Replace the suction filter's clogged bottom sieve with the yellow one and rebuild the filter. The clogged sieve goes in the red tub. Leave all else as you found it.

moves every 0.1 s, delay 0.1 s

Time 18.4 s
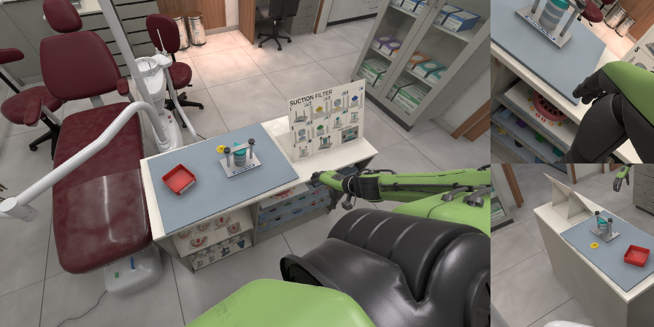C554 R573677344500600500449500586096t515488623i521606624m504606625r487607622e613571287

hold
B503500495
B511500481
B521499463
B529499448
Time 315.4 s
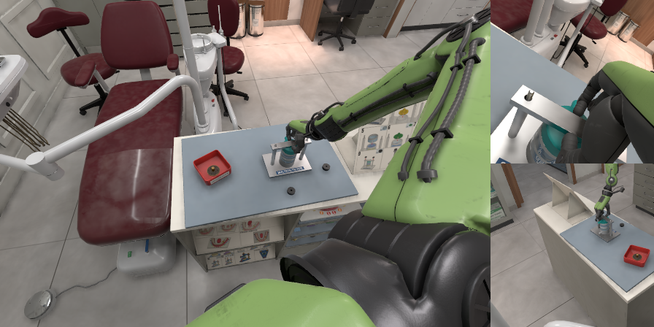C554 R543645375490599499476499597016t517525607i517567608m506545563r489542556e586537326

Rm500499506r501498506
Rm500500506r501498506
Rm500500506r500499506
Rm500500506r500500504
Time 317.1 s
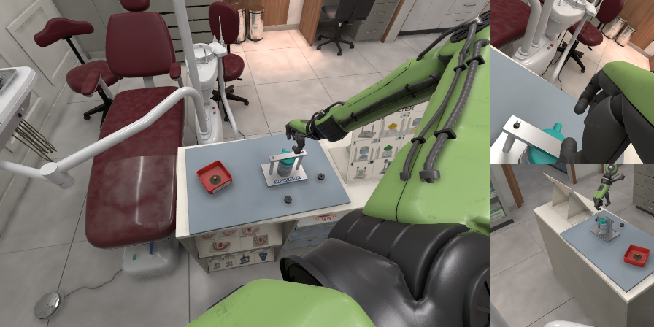C554 R543645375489599499476498597020t516522607i517571608m506544574r490540566e586537326

hold
hold
hold
hold
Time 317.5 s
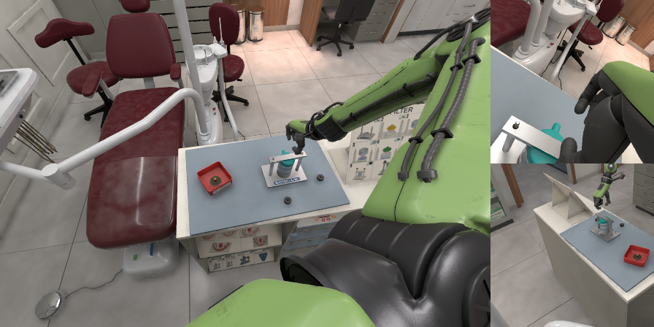C554 R543645375489599499476499597020t516522607i517571608m506544574r490540566e586537325

Rt501499502i500502503m500500502
Rt501493510i500511512m499502516
Rt503481516i501524516m498514536
Rt499471514i505529511m499545546
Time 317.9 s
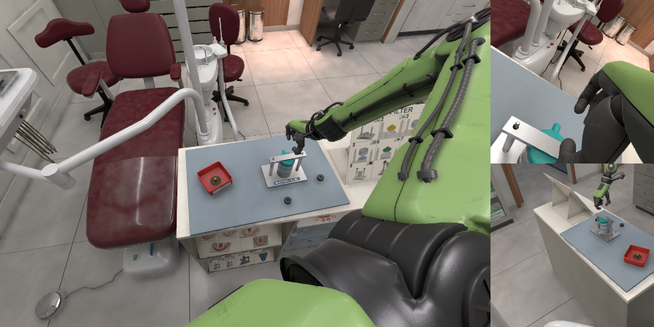C554 R543645375490599499476498597028t517518613i516579617m506544584r490540566e586537326

Rt499475507i506521504m501558534
Rt498484500i506510500m502547514
Rt498494499i503503500m502524501
hold
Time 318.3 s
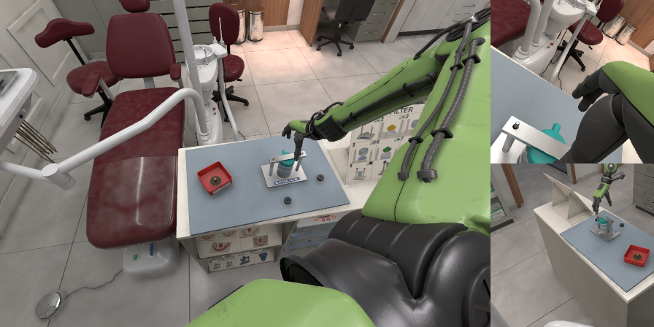C554 R543645375490599499476499597096t517490624i522605624m506598626r490540566e586537326

Rm500503500
hold
R500498500
R500495500e501496500
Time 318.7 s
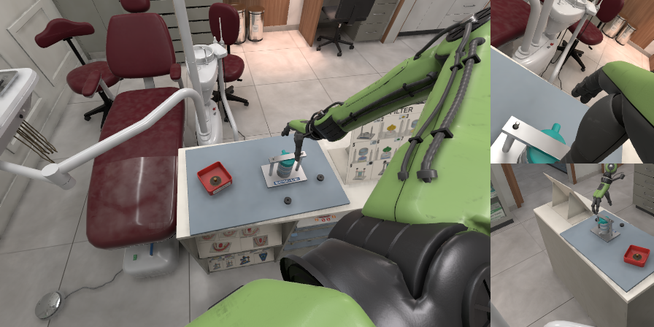C554 R543645376490599499476499597096t515488623i523606624m506606625r490540566e586537326

R500494499e501495499
R500497499e501498499
hold
hold
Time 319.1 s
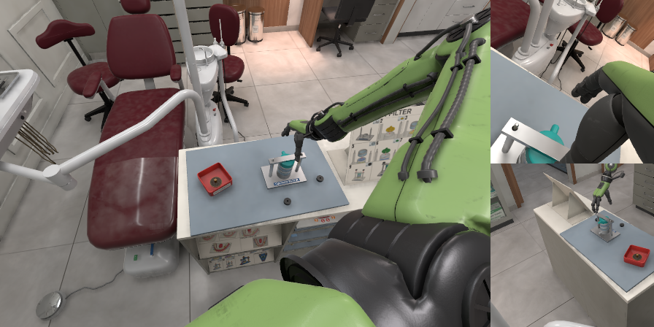C554 R543645375490599499476499597096t515488623i523606624m506606625r490540566e586537326

hold
R510504501500496499500t500505501i500494501m500494500
R522509501500491497500t500511501i500488501m500488500
R532513500500488496500t500513501i500487501m500488500
R537515499500487496500t500513500i500489500m500488500
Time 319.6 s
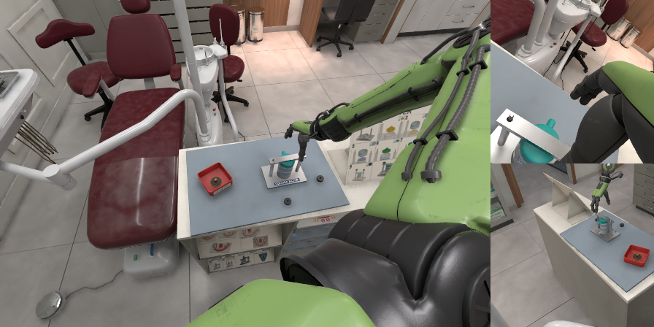C554 R548647376492600498470499595092t515493624i523599626m506601625r490540566e590540323

R539516497501487497500t500512500i500489500m500488500
R538516494501486497500t500513500i500489500m500488500
R537515491502486497500t500513500i500489500m500488500
R536514489503487498500t500511500i500489500m500488500
